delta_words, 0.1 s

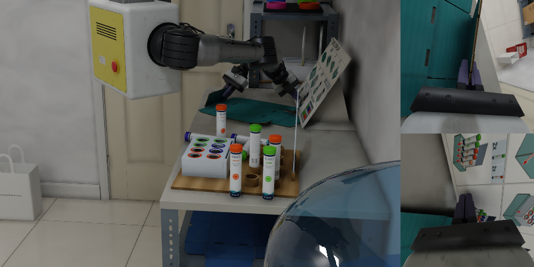R 386 618 2174, 64 74 20, 76 -64 -3, 0. L 99 637 2264, -62 72 -31, -71 -36 60, 3. Base. Camera 1528, 0 34 94, 100 0 0

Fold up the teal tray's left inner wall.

R right 10 down 2 ccw 1 tipright 1 open 5 L left 2 near 2 tipaway 0 close 3 B500500500
